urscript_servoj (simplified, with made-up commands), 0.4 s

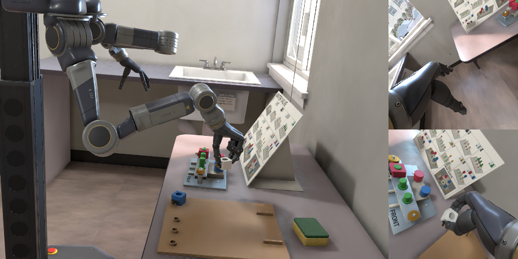R joints 44 36 -49 87 38 -74 -18, 558 -225 121, 1 0 -100, 90 44 0, 29, tips 17 24 124, 22 69 126, 5 67 125, -10 42 56, -22 42 51. L joints 17 83 99 123 -54 -114 -136, 244 437 206, 0 0 -100, -100 0 0, 96, tips 15 12 123, 21 -106 124, 4 -106 125, -13 -107 122, -28 -104 102. Torso joints 577. Base. Camera 305 -1387 556, 12 95 -28, 99 -10 8
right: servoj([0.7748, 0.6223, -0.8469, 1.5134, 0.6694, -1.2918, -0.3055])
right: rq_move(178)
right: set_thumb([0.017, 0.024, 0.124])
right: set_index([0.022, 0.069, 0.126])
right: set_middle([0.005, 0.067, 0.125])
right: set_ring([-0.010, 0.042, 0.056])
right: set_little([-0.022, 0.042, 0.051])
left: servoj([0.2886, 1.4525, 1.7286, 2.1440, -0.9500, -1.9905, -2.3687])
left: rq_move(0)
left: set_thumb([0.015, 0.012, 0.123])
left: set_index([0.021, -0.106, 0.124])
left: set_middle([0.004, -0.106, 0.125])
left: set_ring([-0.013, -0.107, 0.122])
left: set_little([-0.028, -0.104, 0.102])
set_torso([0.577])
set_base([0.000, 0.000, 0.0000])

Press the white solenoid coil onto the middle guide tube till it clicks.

right: servoj([0.5593, 0.4977, -0.9039, 1.6931, 0.2594, -1.3499, 0.2430])
right: rq_move(217)
right: set_thumb([0.020, 0.069, 0.102])
right: set_index([0.021, 0.042, 0.117])
right: set_middle([0.005, 0.046, 0.115])
right: set_ring([-0.010, 0.043, 0.056])
right: set_little([-0.021, 0.042, 0.051])
set_base([0.000, 0.000, 0.0004])
